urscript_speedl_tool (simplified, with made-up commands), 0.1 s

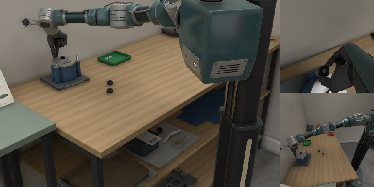R -386 614 1616, 1 100 0, 11 0 99, 10, tips 15 29 124, 15 64 125, 7 45 62, -10 43 56, -22 41 51. Base. Camera 731, 0 45 89, 100 -1 0

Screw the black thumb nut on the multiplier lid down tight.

speedl(in_tool([-0.008, 0.004, 0.004, 0.00, 0.00, 0.00]), a=5)
rq_move(255)
set_thumb([0.000, 0.000, 0.000])
set_index([0.000, 0.000, 0.000])
set_middle([0.000, 0.000, 0.000])
set_ring([0.000, 0.000, 0.000])
set_little([0.000, 0.000, 0.000])
set_base([0.000, 0.000, 0.00])
